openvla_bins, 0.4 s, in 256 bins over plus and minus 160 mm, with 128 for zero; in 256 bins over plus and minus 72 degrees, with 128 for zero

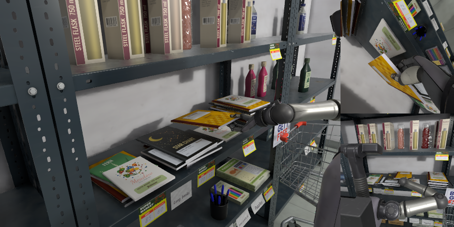R 249 14 958, -72 -39 57, -11 88 47, 5, tips 13 38 103, 18 55 104, 3 56 104, -11 55 101. Base. Camera 459, -5 -95 -32

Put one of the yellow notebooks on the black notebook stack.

79 151 69 128 130 128 0 128 128 128 128 128 128 128 129 128 128 127 128 128 128 128
